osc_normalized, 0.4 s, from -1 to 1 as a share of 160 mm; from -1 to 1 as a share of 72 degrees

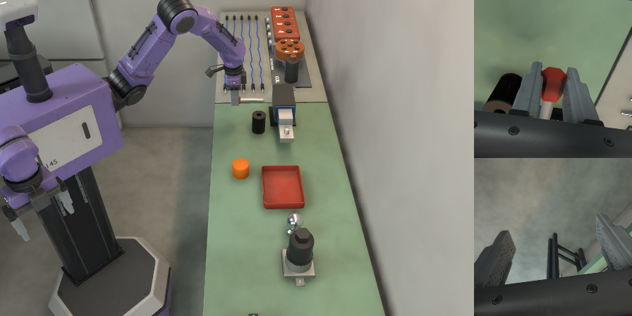R 385 -175 307, 0 0 -100, 0 100 0, 94. L 154 635 97, 3 2 -100, -71 71 -1, 27. Base. Camera 1095 -284 1044, -52 51 -69, 71 71 -1

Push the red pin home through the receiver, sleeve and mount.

[0.000, 0.000, 0.000, 0.000, 0.000, 0.000, -1.00, 0.075, 0.084, -0.058, 0.000, 0.000, 0.000, 1.00, 0.000, 0.000, 0.000]
